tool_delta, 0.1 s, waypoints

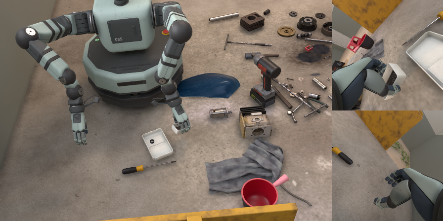R -454 1149 986, 0 100 -6, 5 -6 -100, 53, tips 13 6 104, 17 72 105, 3 72 105, -11 72 102. L -47 1244 1094, -2 100 5, -51 -5 86, 43, tips 13 -11 105, 18 -67 105, 3 -67 105, -10 -67 102. Camera 1323, -6 72 69, 100 9 0

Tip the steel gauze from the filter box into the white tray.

R500500500t500500500i500500500m500500500r500500500 L534497494499524506486t500483498i500510499m500506499r500502499
